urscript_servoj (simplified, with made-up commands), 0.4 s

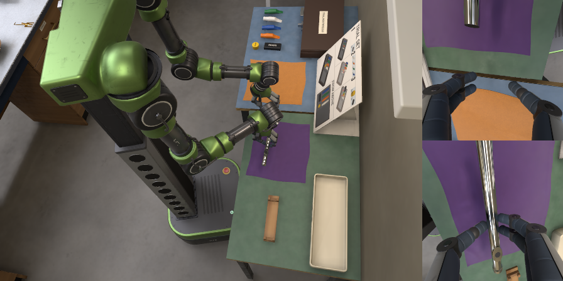R joints -28 0 85 20 -102 49, 396 -41 880, 22 -8 -97, 91 -34 24, 16, tips 0 -16 145, 12 16 147, -12 17 147. L joints -12 -1 85 -4 -109 -9, 431 152 875, 23 -8 -97, -91 34 -25, 54, tips 0 36 146, 12 -35 146, -12 -35 146. Torso joints 817. Base. Camera 306 -734 2207, -10 49 -87, 98 -10 -17
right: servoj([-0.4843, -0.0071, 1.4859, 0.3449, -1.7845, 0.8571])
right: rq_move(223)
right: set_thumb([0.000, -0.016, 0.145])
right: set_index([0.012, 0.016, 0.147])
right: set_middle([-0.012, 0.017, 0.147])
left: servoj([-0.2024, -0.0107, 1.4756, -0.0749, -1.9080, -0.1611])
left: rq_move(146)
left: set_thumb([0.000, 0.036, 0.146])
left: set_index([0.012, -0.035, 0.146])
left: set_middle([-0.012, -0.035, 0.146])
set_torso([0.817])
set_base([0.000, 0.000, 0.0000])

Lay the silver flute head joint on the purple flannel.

right: servoj([-0.4084, 0.1195, 1.2093, 0.4224, -1.7958, 0.7328])
right: rq_move(252)
right: set_thumb([0.000, -0.006, 0.141])
right: set_index([0.012, 0.008, 0.144])
right: set_middle([-0.012, 0.008, 0.144])
left: servoj([-0.2014, -0.0096, 1.4733, -0.0748, -1.9064, -0.1620])
left: rq_move(145)
left: set_thumb([0.000, 0.036, 0.145])
